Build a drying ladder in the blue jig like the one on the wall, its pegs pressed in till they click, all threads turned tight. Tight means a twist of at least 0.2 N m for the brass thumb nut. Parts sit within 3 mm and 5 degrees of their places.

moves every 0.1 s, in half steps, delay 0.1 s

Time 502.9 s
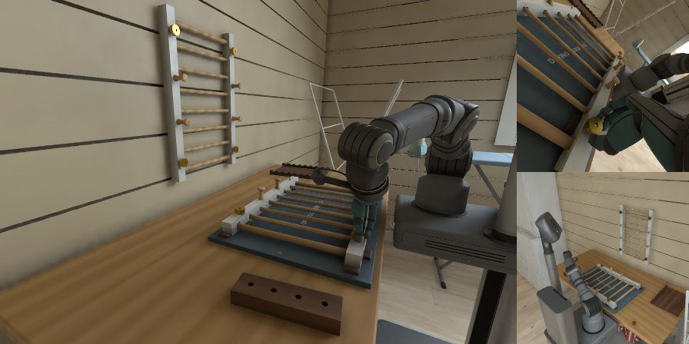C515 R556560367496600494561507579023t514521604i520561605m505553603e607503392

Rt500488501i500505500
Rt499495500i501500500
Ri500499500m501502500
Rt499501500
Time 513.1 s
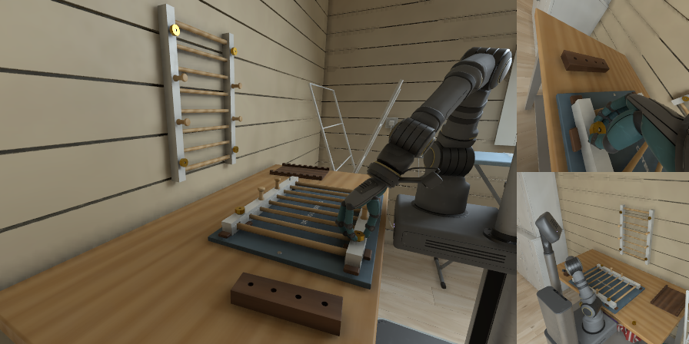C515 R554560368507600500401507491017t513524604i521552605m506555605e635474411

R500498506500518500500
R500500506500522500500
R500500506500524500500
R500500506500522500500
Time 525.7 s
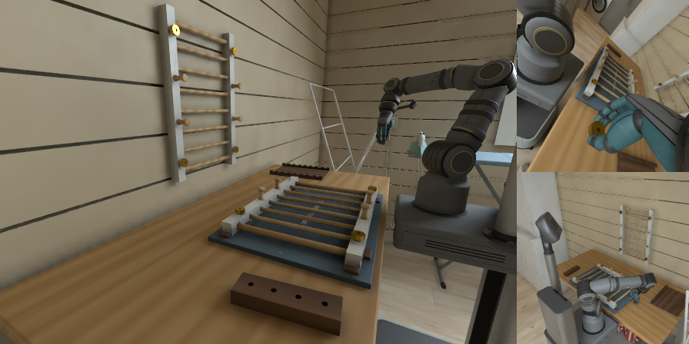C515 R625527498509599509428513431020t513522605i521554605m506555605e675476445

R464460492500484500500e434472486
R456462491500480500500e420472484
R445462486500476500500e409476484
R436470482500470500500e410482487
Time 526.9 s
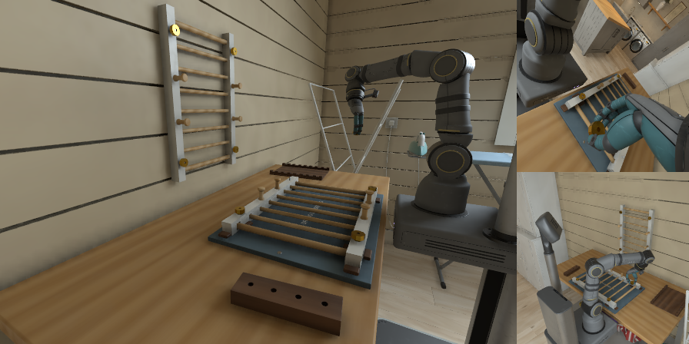C515 R592519486504599512475513404020t513522605i521554605m506555605e640469444

R433538462500460500500e477508525
R438536462499462502500e482508529
R438534455499462502500e480508528
R448526457499466502500e483508525
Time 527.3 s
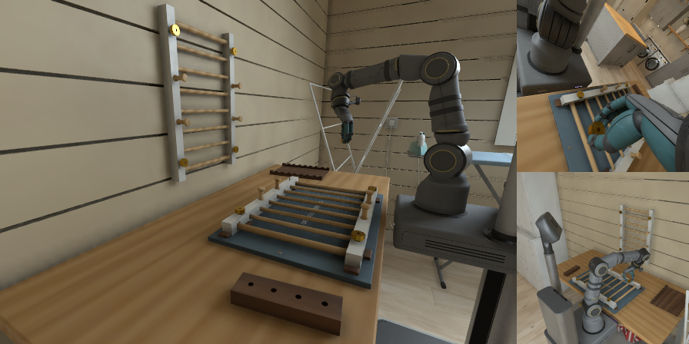C515 R580525479501599513500513401020t513522605i521554605m506555605e634470448

R456520460499470502500e485510526
R463512463499474502500e488510525
R468506467500476500500e490510524
R475502472500480500500e490508524
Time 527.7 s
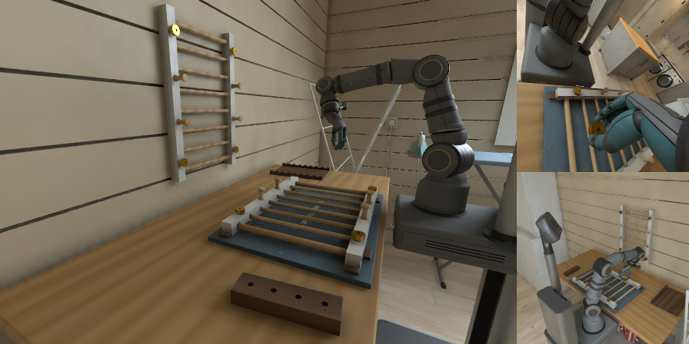C515 R571530472498599513520513403020t513522605i521554605m506555605e631472453

R479498478499484502500e492506520
R485498483499488502500e494506515
R489496489e495504511
R494498493500496500500
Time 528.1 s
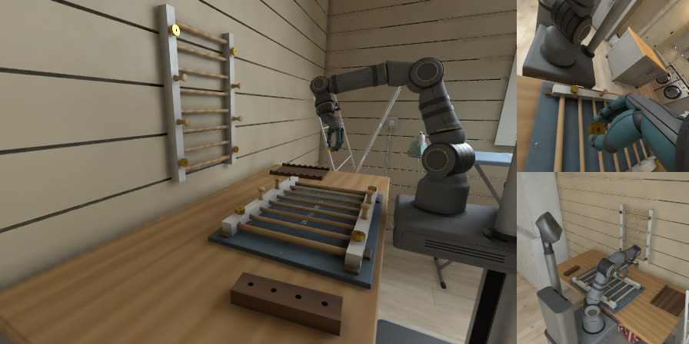C515 R567530467496599512531513406020t513522605i521554605m506555605e630473457

hold
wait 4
R501498503
hold
R502498501
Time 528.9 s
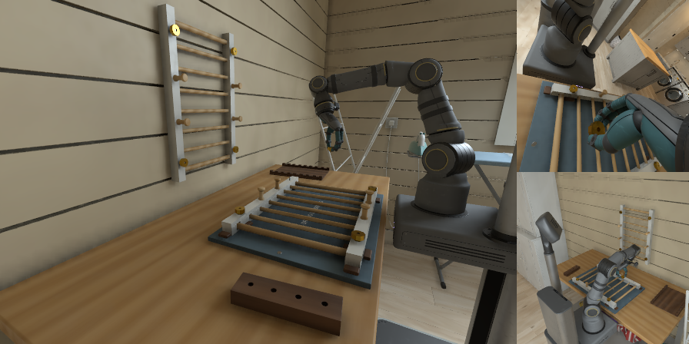C515 R566530466496599512532513406020t513522605i521554605m506555605e630474457

hold
hold
hold
R498494504
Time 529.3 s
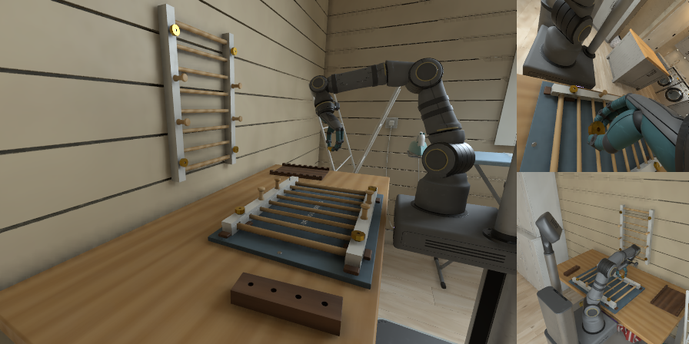C515 R566530466496599512532513406020t513522605i521554605m506555605e630473457

R491490505
R473484513
R448482522500502500500
R416488537500506500500
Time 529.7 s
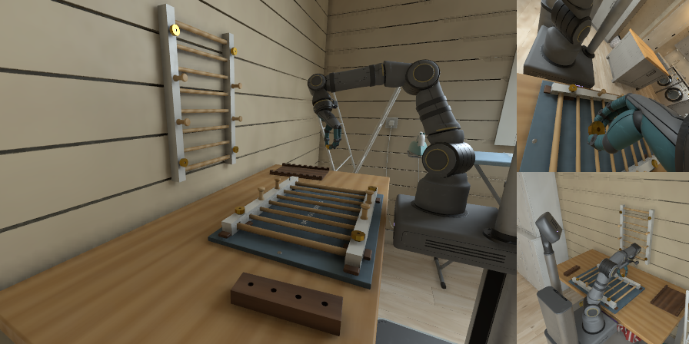C515 R564527467496599512532513406020t513522605i521554605m506555605e628474459

R392504547500510500500
R383538549500512500500t502509498i499495499m499496499
R389570545500512500500
R407600537
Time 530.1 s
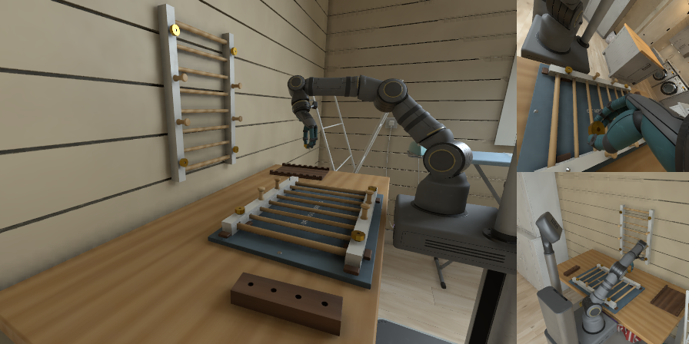C515 R542532476498599512526512404020t514522605i521554606m505555605e607493470

R427612531
R453600520
R474574511
R491540505
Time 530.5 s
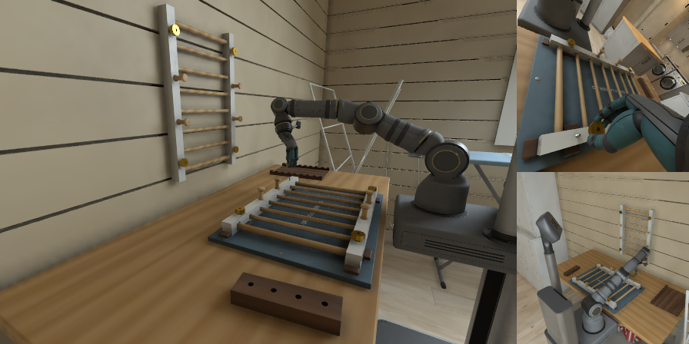C515 R532549480498599512524512404019t514522605i521554606m505555605e596506470

hold
R499502502t500509498
hold
hold
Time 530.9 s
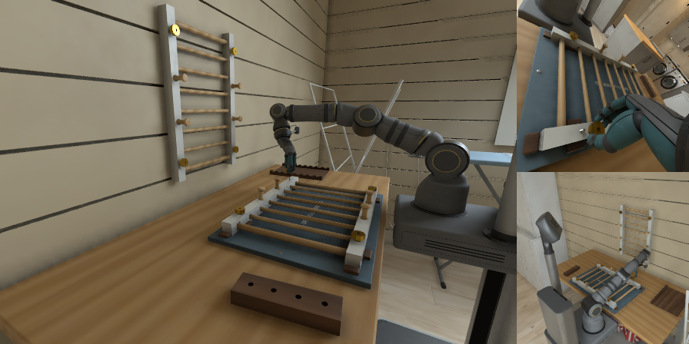C515 R531553480497599512524513404019t514522605i521554606m505555605e596508471

hold
hold
R504500502501502498500
R506500502499502497500
R507500505
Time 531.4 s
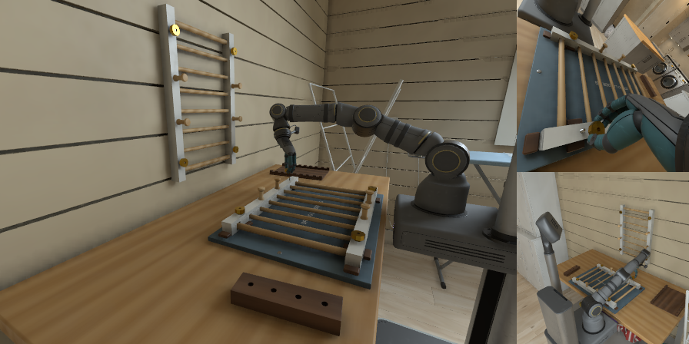C515 R532553481498599513524513404019t514522605i520554606m505555606e596508471

R507500505497500497500
R508502506498500495500
R508502506t499509498m501496499
R507502505500500496500
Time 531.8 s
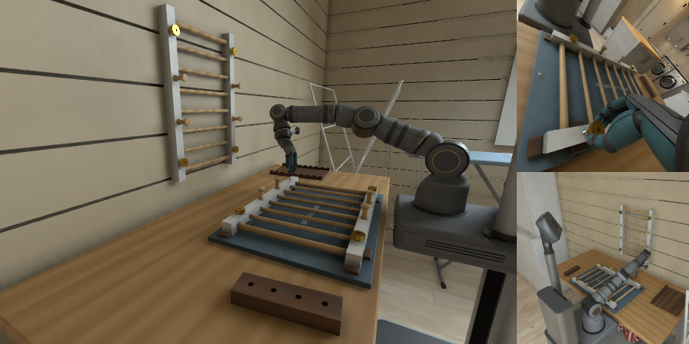C515 R533553481501599511524511403019t514522605i520554606m505555606e595509471

R503502503
R502506501
R500510500
R502510501
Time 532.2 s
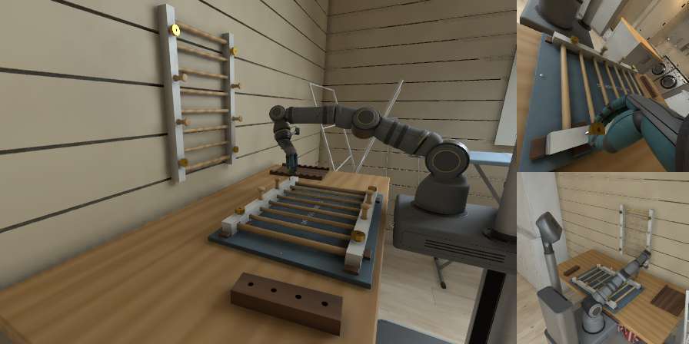C515 R533554482502599511524510403019t512522604i521553606m506555606e595510471

R500510500
R502510501
R502510501
R501510503
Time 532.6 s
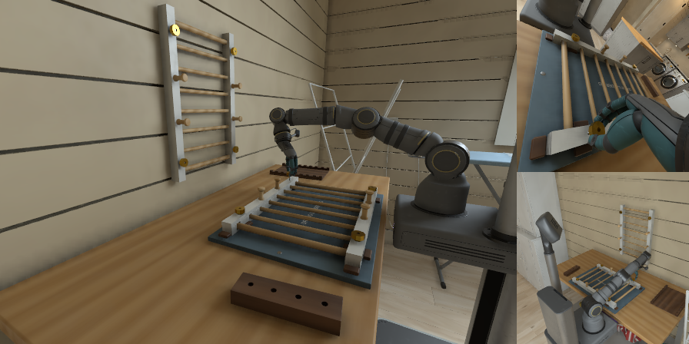C515 R533556482502599511524510404019t512522604i521553606m506555606e595510472

R499508502t502509498
R500510500
R500508500
R502508501
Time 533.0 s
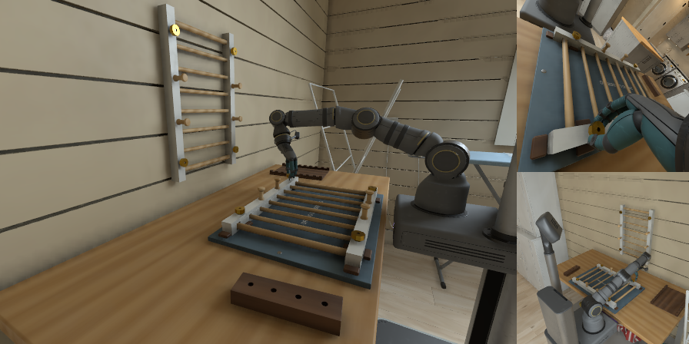C515 R533558482502599511524510403020t513522605i521554606m506555606e595510472

R502506501
R502506501
hold
R500498500
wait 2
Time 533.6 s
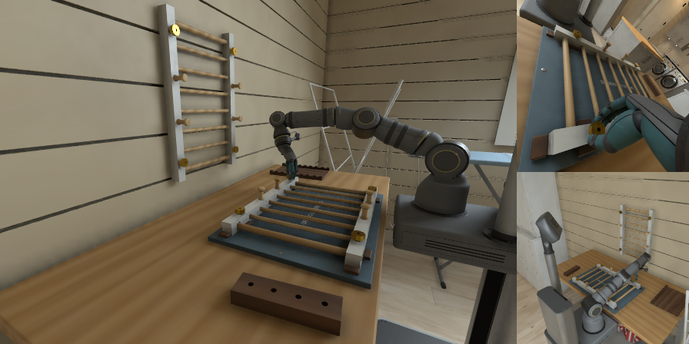C515 R533559482502599511524510403019t513522605i520553606m506555606e596510472

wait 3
R502500501499538502500
R504502502499578502500t502514496i498493497m499493497
R505502504500612500500t502519494i498490497m499491497
R501502507500626500500t503520494m499490496
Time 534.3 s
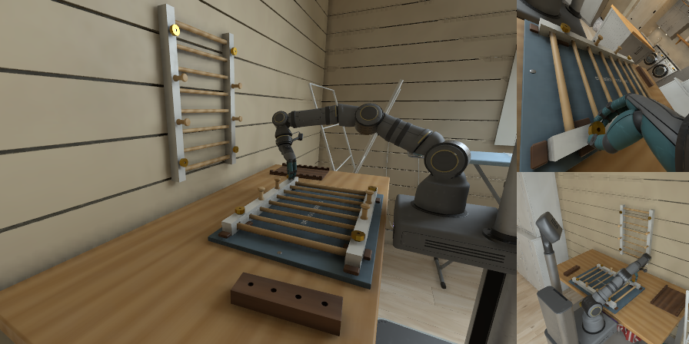C515 R533559482503599510503510401019t513522604i520553605m506555606e601505475

R501502509500634500500
R500500511502636501500i498491497
R498498510503636499500
R497496507503632499500
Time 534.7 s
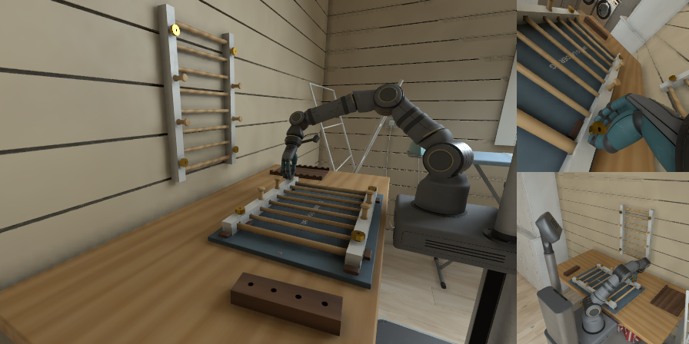C515 R533559482510599505430510430018t513523604i520553606m506555606e615489473

R497494507502624501500
R498494506502614501500
R498494506502604501500
R500494506500598500500
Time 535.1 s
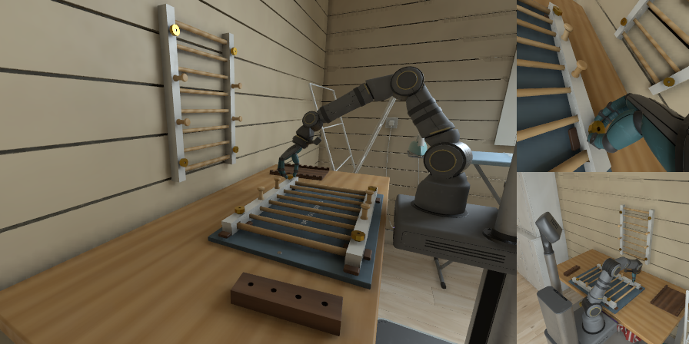C515 R533559482511599497401512501018t515523604i520554606m505555606e620478459

R501494507500594500500t500518494i498489496
R503496510500594500500
R503496510501598498500
R505496509501604498500
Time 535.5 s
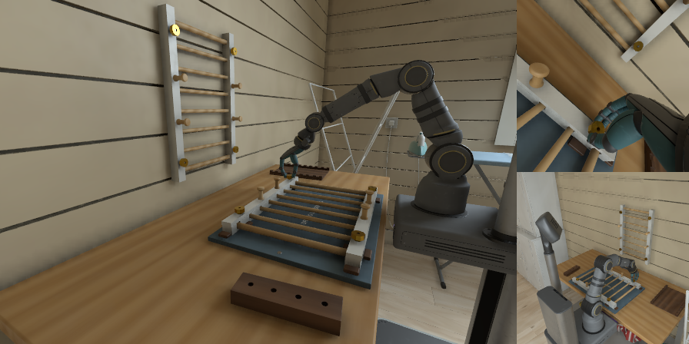C515 R533559482508599490419512558018t515523605i520554605m505554605e618475447

R508498506501616498500
R511500500501626498500
R510502497500634496500t499519494i499491497m500492497
R509502495499636497500
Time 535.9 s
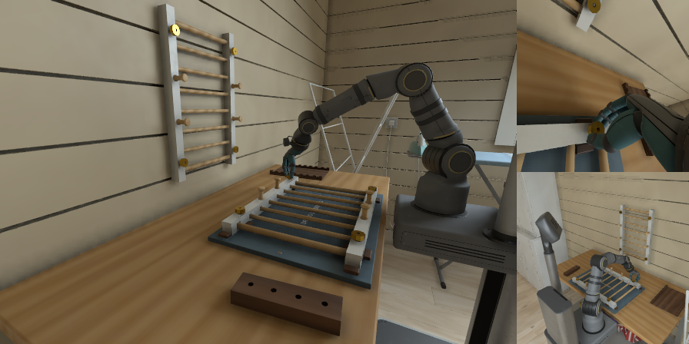C515 R533559482499599487486513598018t515522605i520553605m505554605e607481438

R508504497499636497500
R506502496499636497500
R506502496496634498500
R505502498496632498500
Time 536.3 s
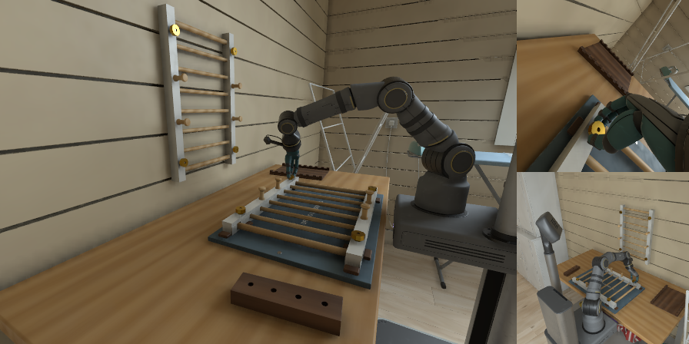C515 R534559482491599491558513580018t513523605i520553605m506554606e596490437

R504502500496624498500
R502502501496608498500
R502500501498570499500
R502500501498532499500
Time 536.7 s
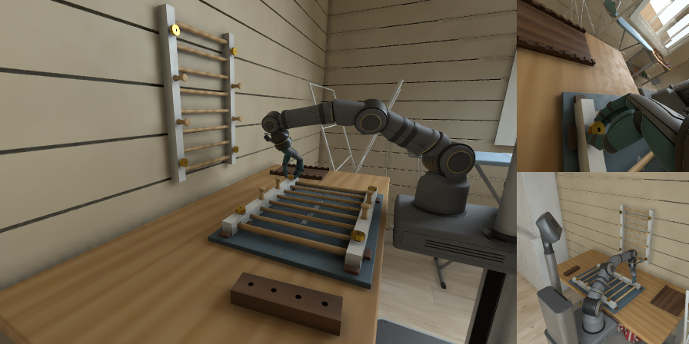C515 R534559482487599499598513514018t513523605i520553605m506554606e587505446

hold
hold
hold
Rt500510497i499496499m499495498
Rt500501500i500499500m500499500
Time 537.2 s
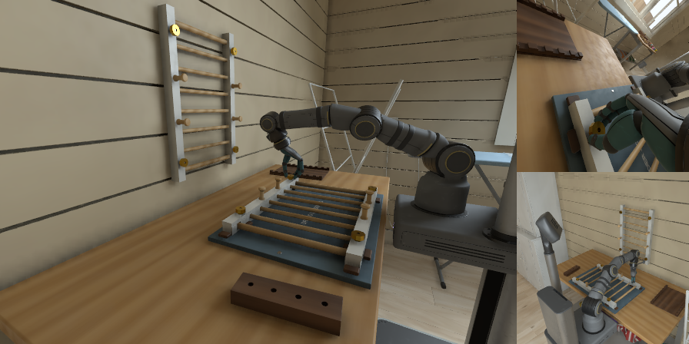C515 R534559482487599500599513500018t512523604i520553605m506554606e586508449

R500500500499498502500t500499500i500501500m500501500
R500500500499492502500t500499500i500502500m500502500
R502500501499462502500t500499500i500503500m500503500
R504498502500428500500t500498500i500503500m500503500
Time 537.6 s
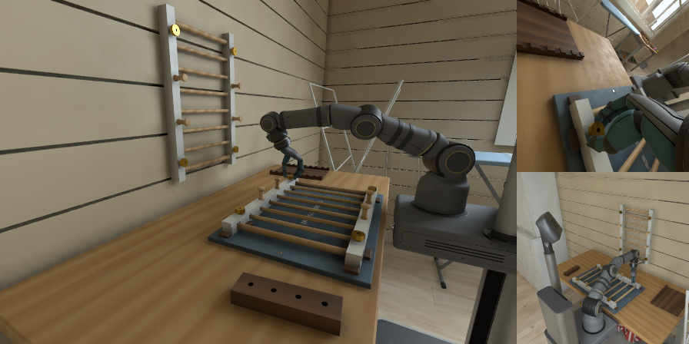C515 R534560482486599498599514508024t513519605i520555605m506556606e587507448

R503498499502396501500t500493500i500508500m500508500
R501498498502380501500t500494499i500508500
R498498499502372501500t500496499
R497498501500370500500t500500499
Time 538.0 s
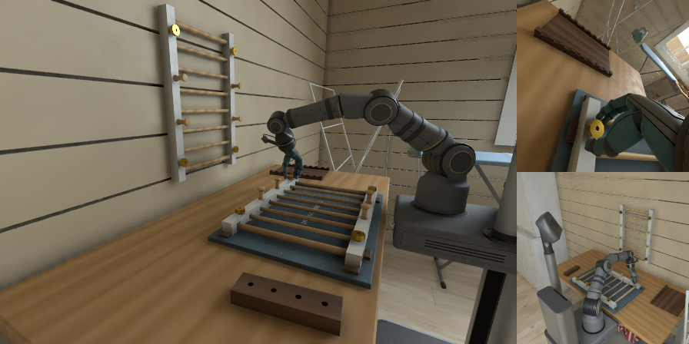C515 R534560482489599491576514563036t513514604i520562605m506563606e591497440

R497498501500370500500t500501500m500500499
R497496501500372500500
R497496503501372503500t500501501
R498496506501372503500
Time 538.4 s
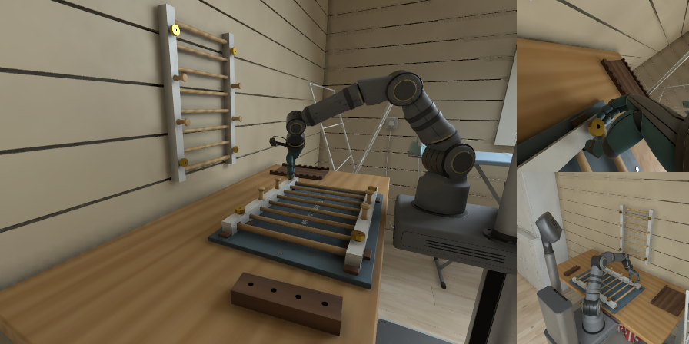C515 R534559482501599486495514599037t513514604i520564605m506564605e606481437

R498496506499374502500t500501500
R495494507500380500500
R494494504499386502500
R495496502501392503500
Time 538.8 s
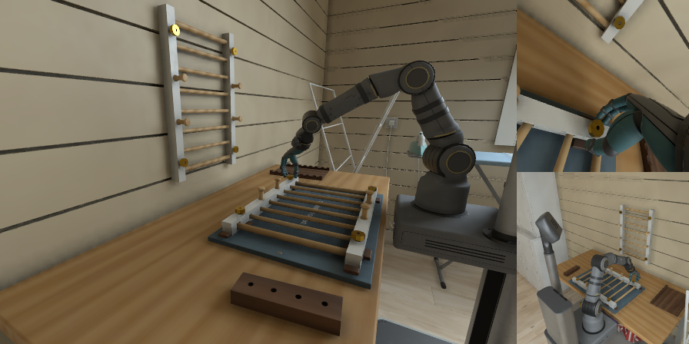C515 R533559482509599490433514573036t513515604i520564605m506564605e614476442

R496498500499396502500
R496496498499396502500
R499498497497392501500
R501500498497386501500
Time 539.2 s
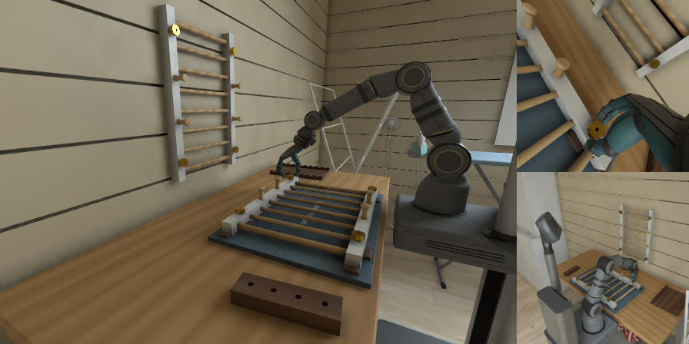C515 R533558482513599499402513515036t513515604i520564605m506564605e619476452

R504502500497380501500
R506504502497374501500
R506506500497372501500
R506506502499370502500
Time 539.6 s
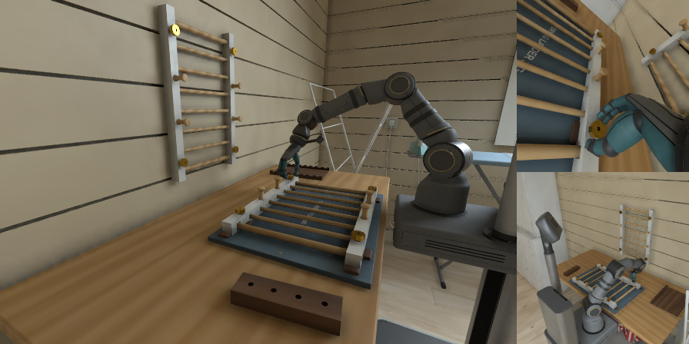C515 R534559482511599508419513443036t513515604i520564605m506564605e617482466

R504504500500370500500
R504502500500370500500
R503500497500372500500
R502500496500374500500
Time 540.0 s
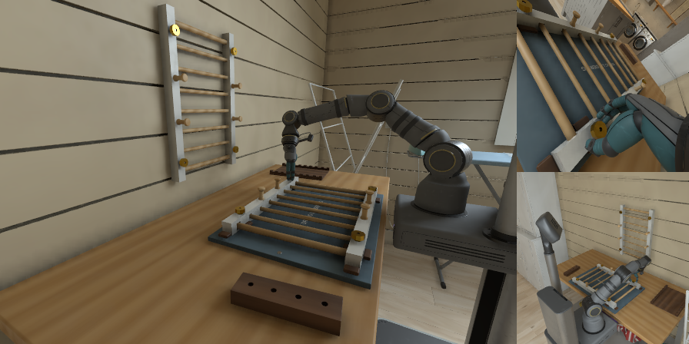C515 R534559482501599513488513402036t513515604i520564605m506564605e608496474

R499500497500382500500
R498500499501398498500
R500500500501434498500
hold
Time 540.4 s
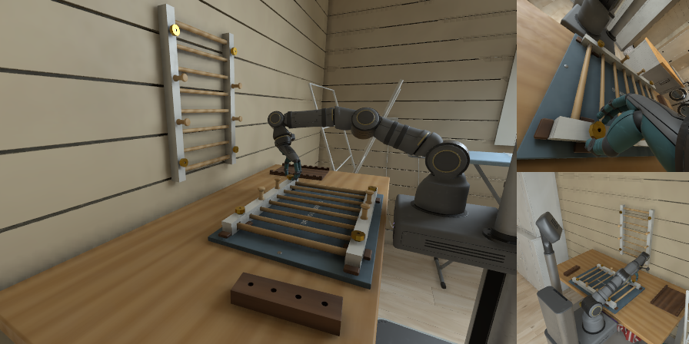C515 R534560482492599510555513418036t513515604i520564605m506564605e594510471

R502500501502492501500
hold
hold
R500498500
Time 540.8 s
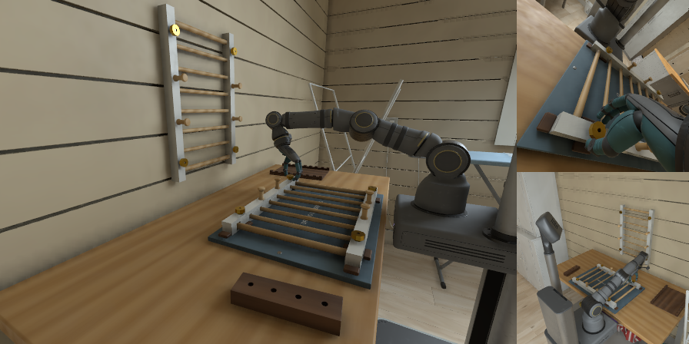C515 R534560482491599510561513422036t513515604i520564605m506564605e592512469

Rt500503500i500497500m500498500
Rt500505500i500495500m500496500
R501498498501502498500m500496500
Rt500504500i500495500m500496500
R500500500500502500500t500504500i500495500m500496500
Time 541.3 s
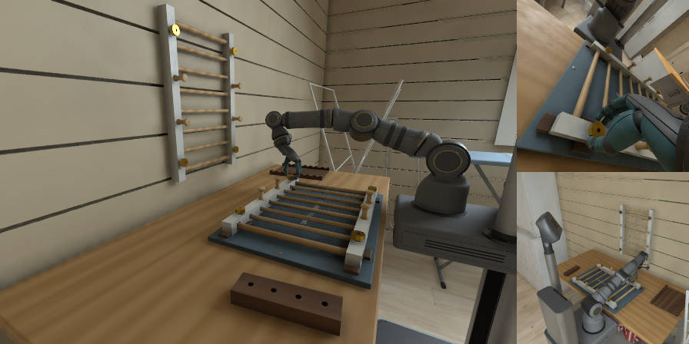C515 R534560482492599511561513422028t513519604i520559605m506560605e592512469

R500500500500504500500t500499500i499495500m500496500
R500498500500512500500i499495500m500496500
R501498498500542500500i500495500m500496500
R503498499500576500500i500501500m500496500
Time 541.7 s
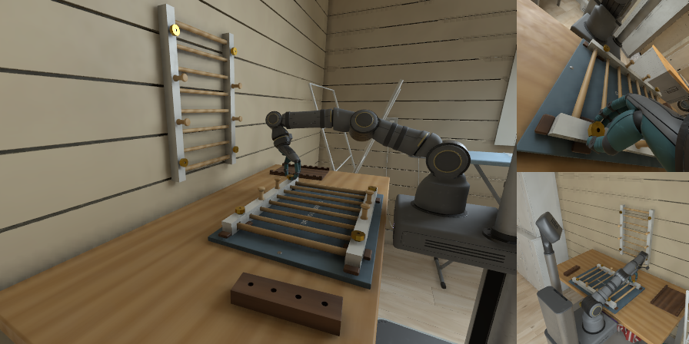C515 R534560482493599511556513419024t513518605i520554606m506555605e593512469

R504500502500608500500i500501500m500496501
R501500503499624502500t500502500i500499500m499500500
R500500504499632502500t501509499i499494499m499498499
R500500506500634500500t501516497i499491498m499494497
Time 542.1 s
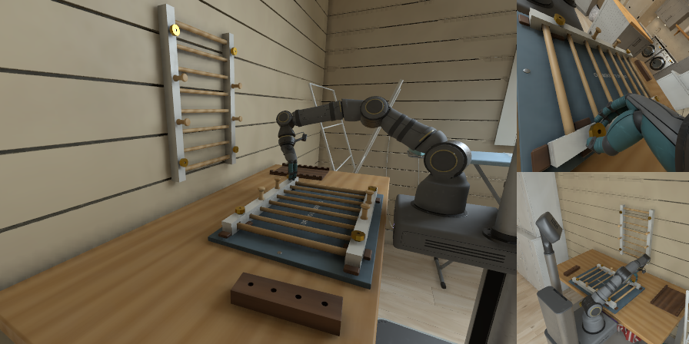C515 R534560481501599514493514401023t513518605i520554606m506554606e603501474

R499498508500634500500t501519495i498490497m500490496
R499498508500634500500m500489495
R497496507500634500500t502517495i498490497m499487495
R497494507502632501500
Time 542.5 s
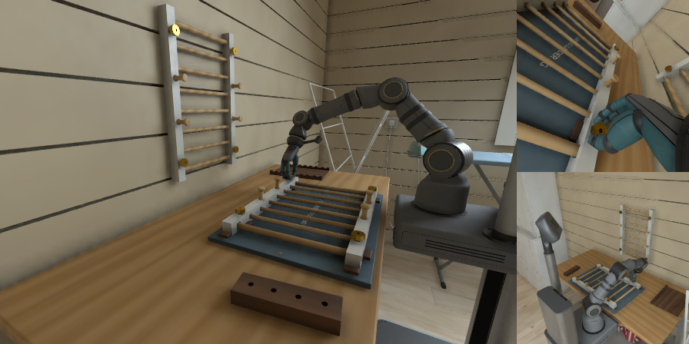C515 R534560481511599508422514439018t513523604i520551605m506556606e615486470

R497492507502624501500i499489496m499486495
R499492508502616501500
R501492509502606501500
R501492509502598501500
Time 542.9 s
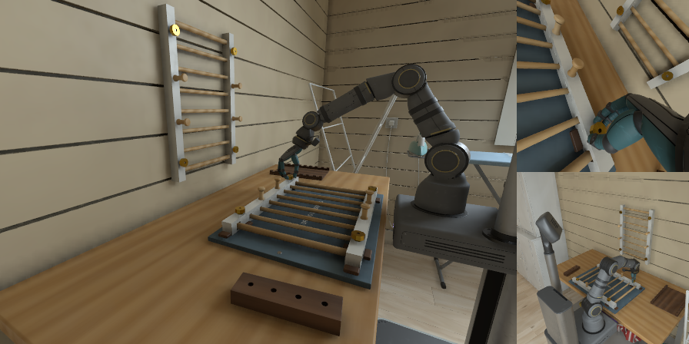C515 R533559481514599498402514512017t514523604i521551605m505555606e619477457

R501492507502576501500
R503492508502554501500
R503494508502538501500t499517495
R503494508503534499500
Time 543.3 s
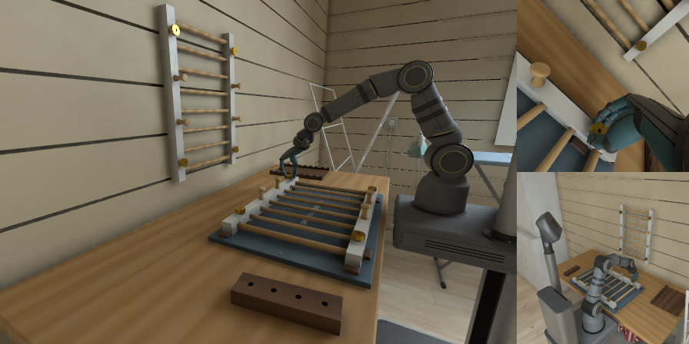C515 R533559482511599492417513554017t515522605i521550605m505554606e617476448

R504494506503534499500
R506494507501538498500
R506494507501562498500
R508496506501586498500
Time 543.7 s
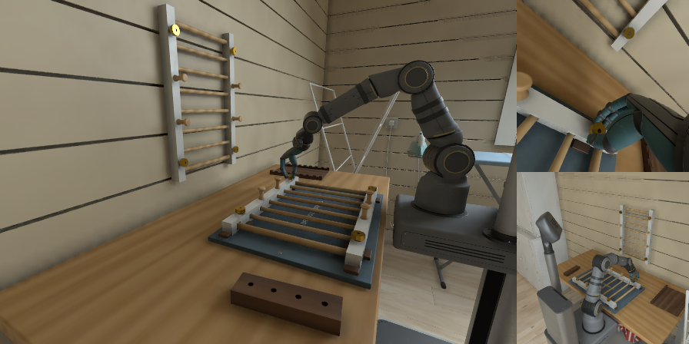C515 R533559482509599490431513571017t515522605i521550605m505554606e615476444

R507496503503584499500t498518494i497491497m500489495
R508496501503566499500
R506498500501550498500
R507498499501546498500
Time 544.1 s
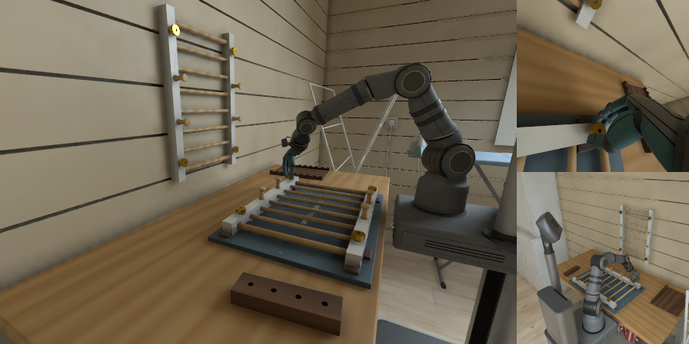C515 R533559482503599487472513595018t514522605i520551605m506554606e610478439

R507498499501546498500
R508500497501550498500
R509502495498576499500
R509502493498600499500
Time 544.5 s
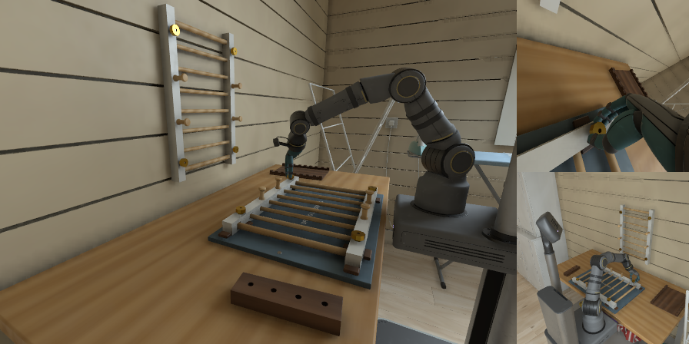C515 R533559482499599487503513599018t514523604i520551606m506555606e606481437

R508502490499596497500
R506502490499572497500
R507502492499552497500
R507500492499544497500t497516495i498489496m499487495
